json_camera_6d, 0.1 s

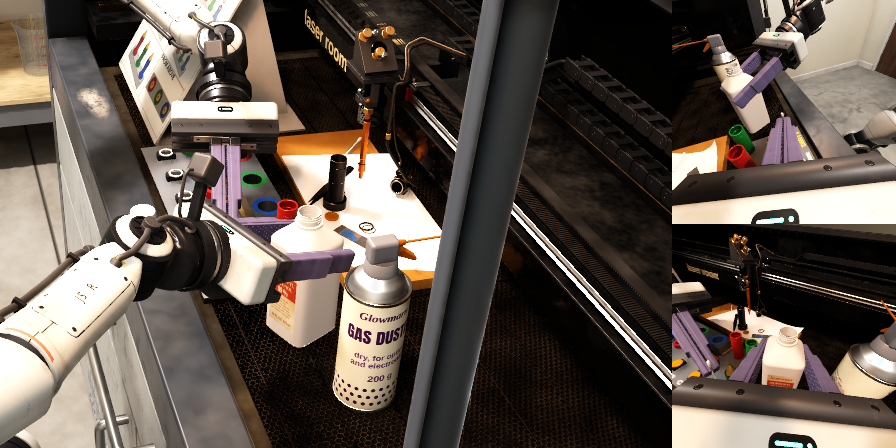R -18 24 1056, 63 -3 78, 70 46 -55, 60. L -126 5 1123, 8 88 -47, -99 0 -15, 1. Base. Camera 726, 8 -82 -57
{"right": {"position": [-0.018, 0.024, 1.056], "rotation": [0.340, -0.890, -0.304, 0.699, 0.456, -0.551], "gripper": 0.060}, "left": {"position": [-0.126, 0.005, 1.123], "rotation": [0.133, -0.473, -0.871, -0.988, 0.003, -0.153], "gripper": 0.001}, "base": [0.000, 0.000, 0.000]}

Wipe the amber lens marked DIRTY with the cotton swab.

{"right": {"position": [-0.018, 0.024, 1.056], "rotation": [0.340, -0.890, -0.306, 0.699, 0.456, -0.551], "gripper": 0.048}, "left": {"position": [-0.140, 0.007, 1.121], "rotation": [0.132, -0.472, -0.872, -0.988, 0.005, -0.152], "gripper": 0.000}, "base": [0.000, 0.000, 0.000]}
